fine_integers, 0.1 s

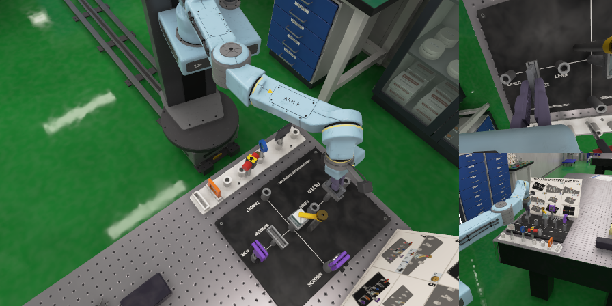R 821 108 112, 33 8 -94, 26 -97 1, 7. Camera 1010 -309 860, -44 22 -87, 40 92 3
82146,10761,11161,-30322,-3970,-5373,667

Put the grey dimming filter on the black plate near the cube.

82147,10761,11184,-30319,-3967,-5378,2183
